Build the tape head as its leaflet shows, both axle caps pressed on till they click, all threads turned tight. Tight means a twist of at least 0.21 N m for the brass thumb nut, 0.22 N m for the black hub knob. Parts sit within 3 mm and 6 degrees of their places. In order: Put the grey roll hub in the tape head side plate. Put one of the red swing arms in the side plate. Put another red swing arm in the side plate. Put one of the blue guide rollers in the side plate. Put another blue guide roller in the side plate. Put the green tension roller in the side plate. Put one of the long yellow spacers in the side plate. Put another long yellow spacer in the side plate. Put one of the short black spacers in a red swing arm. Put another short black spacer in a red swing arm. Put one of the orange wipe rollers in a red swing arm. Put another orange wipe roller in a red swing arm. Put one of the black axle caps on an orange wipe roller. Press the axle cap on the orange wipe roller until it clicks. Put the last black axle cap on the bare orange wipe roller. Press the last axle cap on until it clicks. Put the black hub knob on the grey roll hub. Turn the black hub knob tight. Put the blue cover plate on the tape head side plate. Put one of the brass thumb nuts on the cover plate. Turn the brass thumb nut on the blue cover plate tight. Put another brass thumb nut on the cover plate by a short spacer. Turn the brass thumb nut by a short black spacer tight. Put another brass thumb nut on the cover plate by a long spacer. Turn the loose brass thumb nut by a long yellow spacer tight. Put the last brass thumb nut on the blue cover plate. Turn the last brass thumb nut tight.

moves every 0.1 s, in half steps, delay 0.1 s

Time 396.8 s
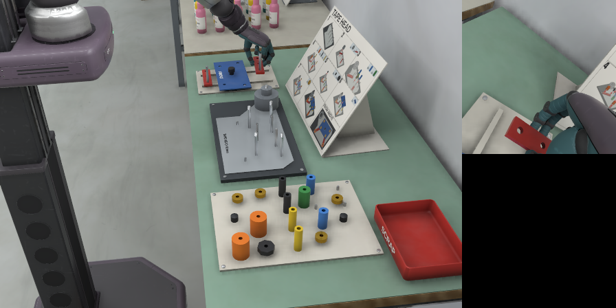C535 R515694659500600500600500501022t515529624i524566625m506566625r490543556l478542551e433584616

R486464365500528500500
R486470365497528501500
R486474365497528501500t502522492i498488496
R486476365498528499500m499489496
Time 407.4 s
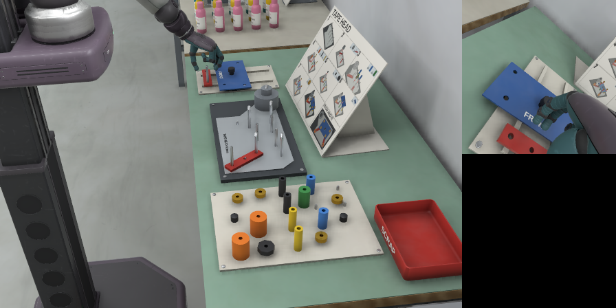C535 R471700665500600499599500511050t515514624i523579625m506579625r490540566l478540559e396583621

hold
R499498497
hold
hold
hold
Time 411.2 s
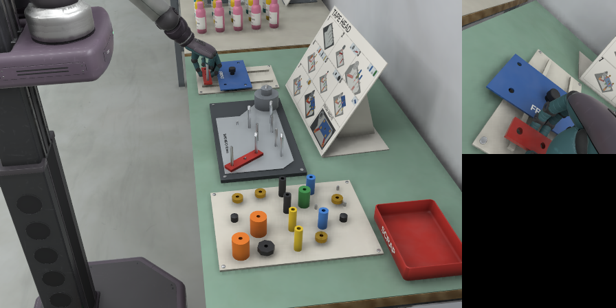C535 R471704664500600500600500508022t515528624i524565626m506566625r490541557l479541552e397587622

R515456451500544500500
R518460441500548500500
R522466434500550500500m500491497r500502499
R522470434500550500500
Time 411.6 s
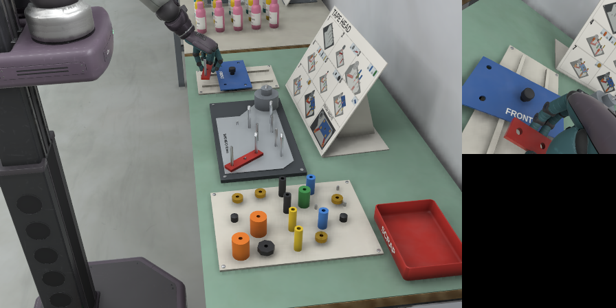C535 R473697658500600500599500485023t515528624i524565626m506566625r490542556l478542551e397582621

R523474433498548499500
R523476433498548499500
R524478431498548499500
R525480429500550500500
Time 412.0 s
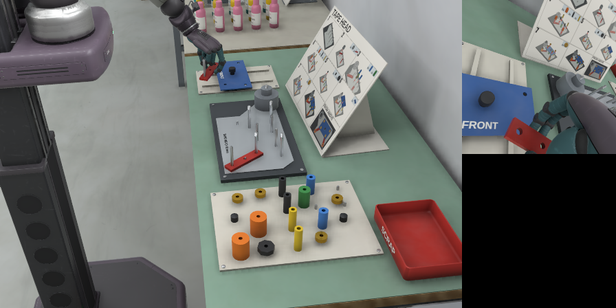C535 R477693647500600500590500457023t515528624i524565626m507566625r490543556l478542551e399578621

R522480430500550500500
R522482430500550500500
R522482430499550502500
R522482430499548502500
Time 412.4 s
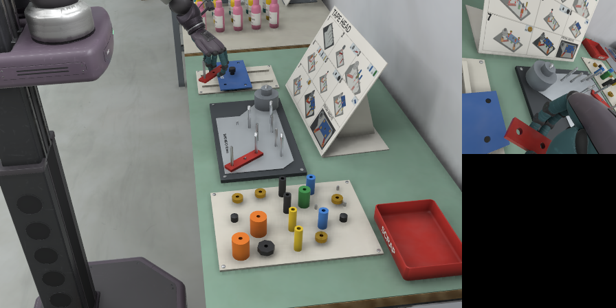C535 R481690636501600500574500433023t515528624i524565626m507566625r490543556l478542551e403576621

R524482431500548500500
R522484430500548500500
R523484428500550500500
R523486428500550500500
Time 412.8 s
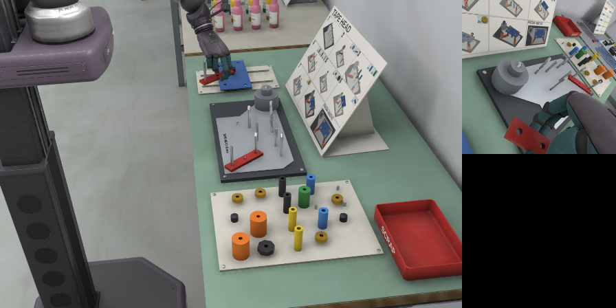C535 R485687624500600500552500415023t515528624i524565626m507566625r490543556l478542551e410574620

R525486429500550500500
R525486429500548500500t504521494
R522486430500548500500
R523488428500548500500
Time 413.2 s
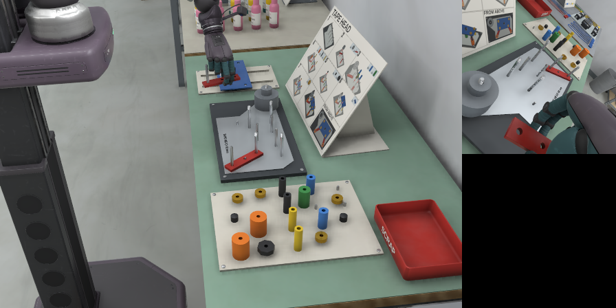C535 R489685612500600500525500403023t515528624i524565626m507566625r490543556l478542551e418573619

R520490429499548502500
R523492428499550502500m499493497
R523492428500550500500
R523494428500550500500t503521494i498487496
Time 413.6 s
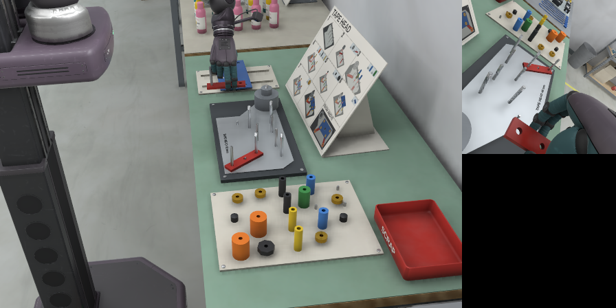C535 R493684602500600500501500400023t516527625i524564626m507565625r490543556l478542551e427572616

R522496430500548500500
R520500433500548500500
R517504443500544500500
R512510457500538500500
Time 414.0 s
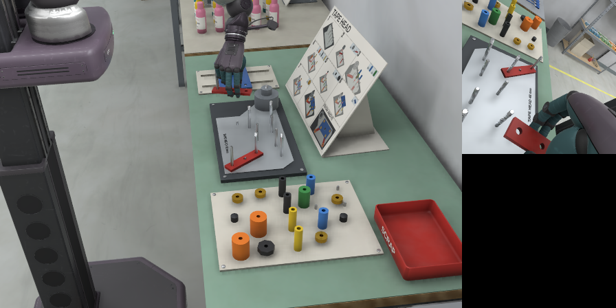C535 R497683589500600500469500405023t516527625i525564626m506565625r490543556l478542551e437573612

R508512473500528500500
R504510484
R499506493
Rt503520494m500494498
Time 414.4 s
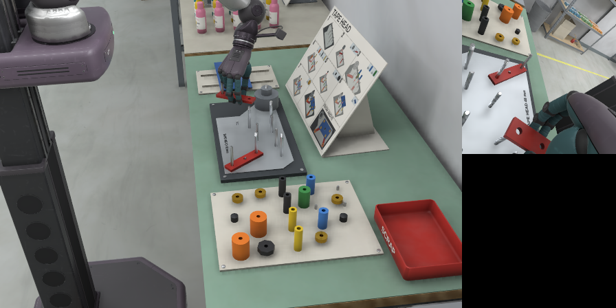C535 R499685584500600500452500412023t516527625i525564626m506565625r490543556l478542551e444575609

hold
hold
hold
R497502496505502503500
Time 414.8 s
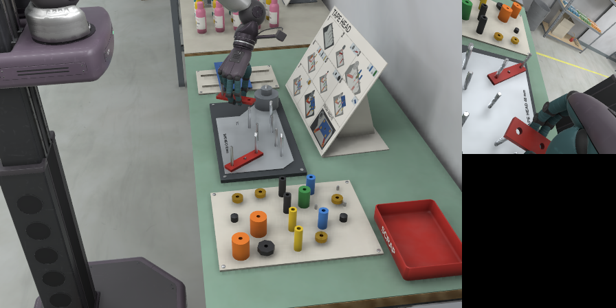C535 R499686584500600500451500413023t516527625i525564626m507566625r490543556l478542551e444575609

R498504495508504507500
R498506495
R498506495
R496506498
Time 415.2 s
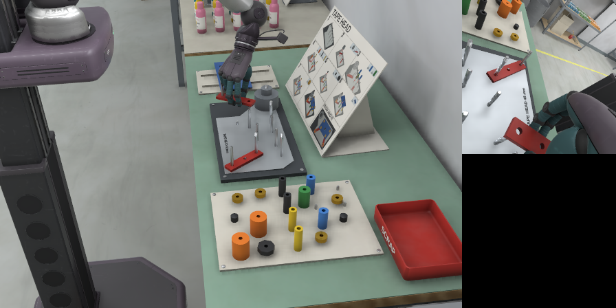C535 R499687583498600503450501413023t516527625i525564626m507566625r490543556l478542551e446575608

R496506498
R498506499
R499506497
R499508497
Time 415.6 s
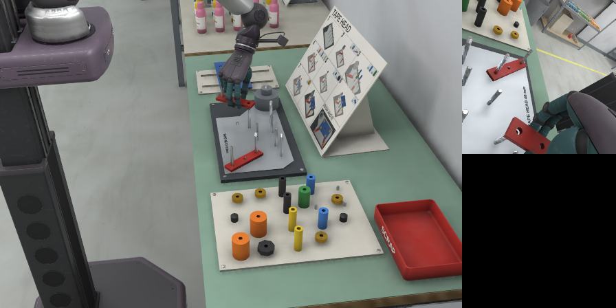C535 R499688583497600503450501413023t516527625i525564626m507566625r490543556l478542551e447576608

R499508497
R498510499
R498512499
R498514499
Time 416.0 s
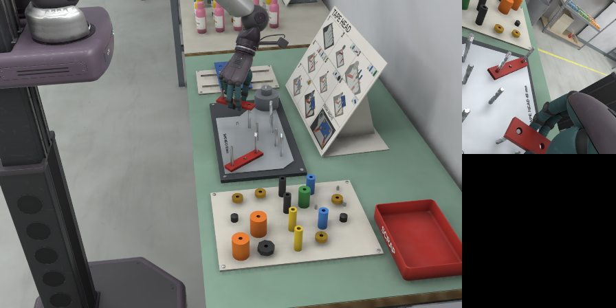C535 R499690583497600503450501413023t516527625i525564626m507566625r490543556l478542551e447577608

R497514496
R499510497
hold
hold
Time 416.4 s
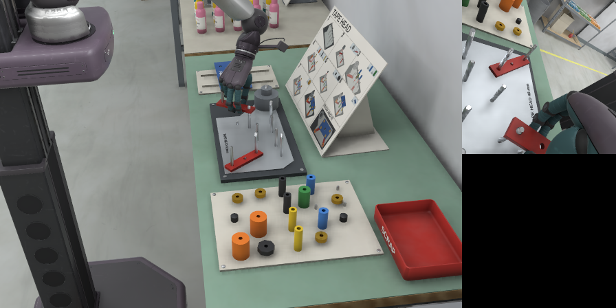C535 R499692583497600503450501413023t516527625i525564626m507566625r490543556l478542551e448579608

hold
R497504496500502500500
R499510497501502503500
R498514499
R498514499
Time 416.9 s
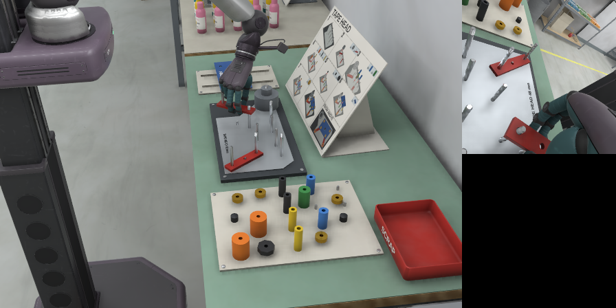C535 R499693583497600503449501414023t516527625i525564626m507566625r490543556l478542551e448580607

R496514498
R496514498
R499516497
R499516497
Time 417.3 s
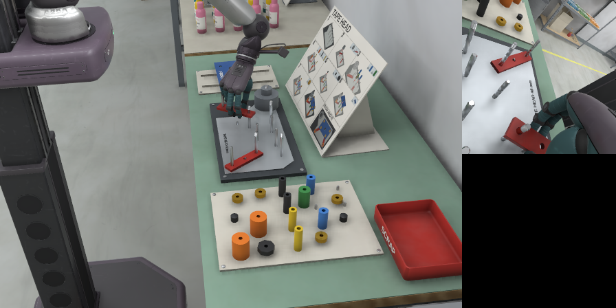C535 R499696583496600503449501414023t516527625i525564626m507566625r490543556l478542551e449582607

R499516497
R496516498
R498514499
R498514499
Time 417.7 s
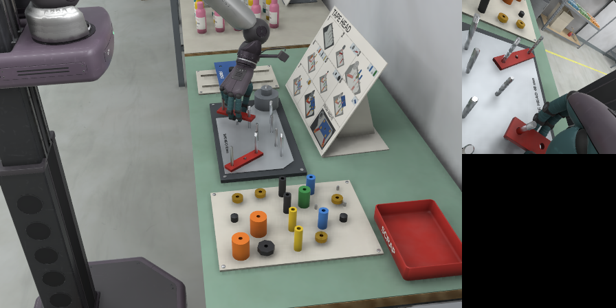C535 R499699583496600503449500414023t516527625i525564626m507566625r490543556l478542551e450585607

R499514497
R497516496
R497516496
R499514497
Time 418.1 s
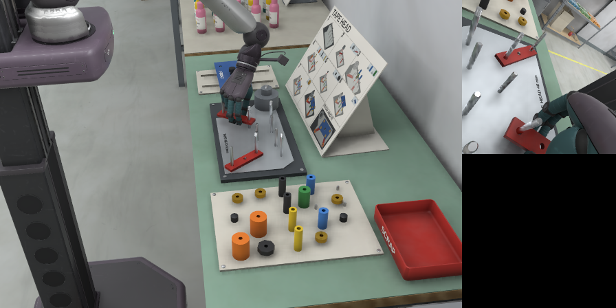C535 R499702583496600503449500414023t516527625i525564626m507566625r490543556l478542551e451587606

R499514497
R499514497
hold
R498504499
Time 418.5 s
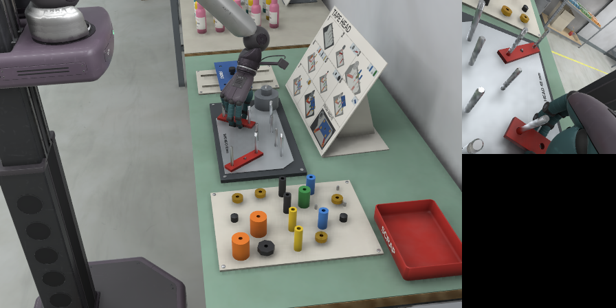C535 R499705583496600503449501414023t516527625i525564626m507566625r490543556l478542551e451589606

hold
hold
R498500499t501515496i498490497m499496499
Rt500505499i499496499m500499500
Rt500499500i500501500m500501500
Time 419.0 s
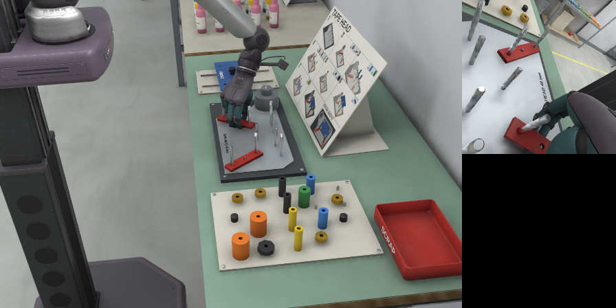C535 R499705583496600503449500414023t516527625i525564626m507566625r490543556l478542551e451590606

Rt501497500i500503500m500503500
Rt501496500i500506500m500505500
R498496499t500488500i500516500m500512500r500498504l500498504
R496482498t500487499i500517499r500499503l500499503
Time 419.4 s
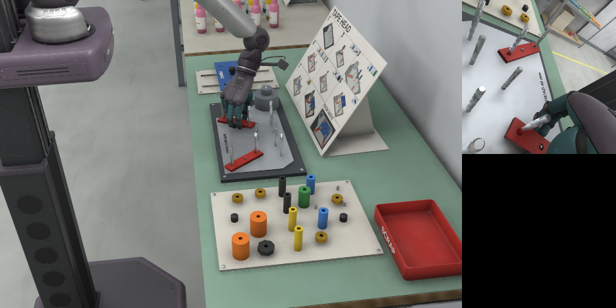C535 R499705583496600503449500414029t516524625i524566625m506569626r490543556l478542551e451590606

R496462498t499492499i499515499r500498507l501498506
R498438499t499499500i499503500m500502500r500499504l501499504
R500420496i500497501r500500504l500500503e478444511
R506408480500492500500i500495501r500500502l500500502e479438509
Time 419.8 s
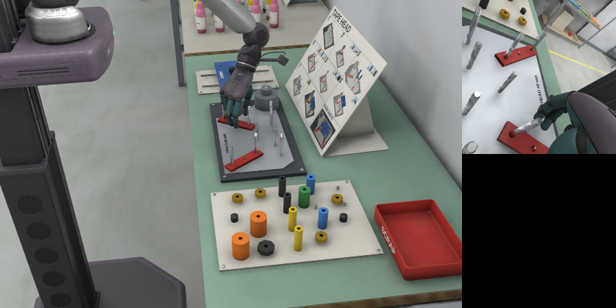C535 R499700583496600503449501414053t515513624i524584625m507579626r490541562l479539557e450585606

R514410462500482500500t500501500r500500502e479434505
R526424435499470497500t500501500i500498500
R535446414499460497500r500500502l501500501
R541466399499456497500r500499501
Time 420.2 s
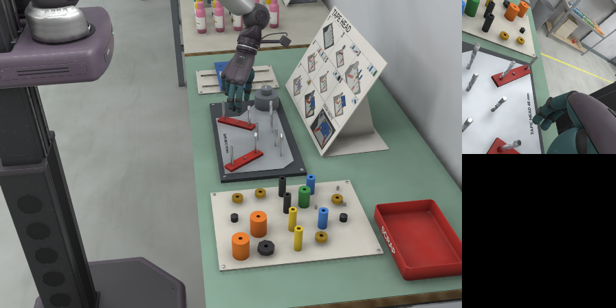C535 R501686578496600503457501410049t515515625i524579626m507579626r490541565l478539559e447574607

R544478394501454498500r500499501
R544486392501452498500
R544490389499452497500
R544494389499452497500
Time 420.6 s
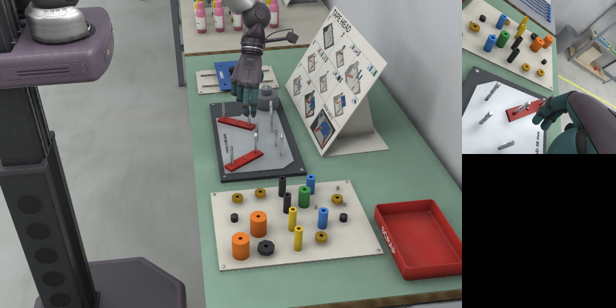C535 R508681561496600503482502402049t515515625i524578626m507579626r490540566l479539559e450569605

R544496389499454497500
R545500390500452496500
R545502390500452496500
R543504391500452496500
